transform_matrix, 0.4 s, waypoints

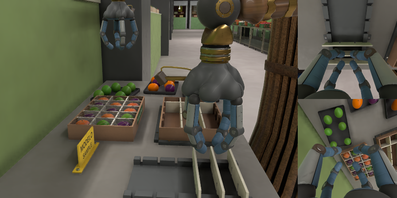R 666 -247 1080, 0 0 -100, 0 100 0, 56, tips 0 -38 179, 38 0 179, 0 38 179, -38 0 179. L 605 465 929, 0 0 -100, 39 -92 0, 30, tips 0 25 179, 24 0 179, 0 -25 178, -24 0 179. Camera 891 965 1195, -27 -92 -28, -96 28 0
right matrix: -1.000 0.001 -0.003 0.666 0.001 1.000 0.000 -0.247 0.003 0.000 -1.000 1.080; gripper: 0.056; thumb: 0.000 -0.038 0.179; index: 0.038 0.000 0.179; middle: 0.000 0.038 0.179; ring: -0.038 0.000 0.179
left matrix: 0.919 0.395 -0.001 0.605 0.395 -0.919 -0.003 0.465 -0.002 0.002 -1.000 0.929; gripper: 0.030; thumb: 0.000 0.025 0.179; index: 0.024 0.000 0.179; middle: 0.000 -0.025 0.178; ring: -0.024 0.000 0.179

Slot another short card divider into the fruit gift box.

right matrix: -1.000 0.001 -0.001 0.666 0.001 1.000 0.000 -0.247 0.001 0.000 -1.000 1.079; thumb: 0.000 -0.037 0.179
left matrix: 0.919 0.395 -0.001 0.629 0.395 -0.919 -0.002 0.454 -0.002 0.002 -1.000 0.886; thumb: 0.000 0.023 0.179; index: 0.023 0.000 0.179; middle: 0.000 -0.024 0.178
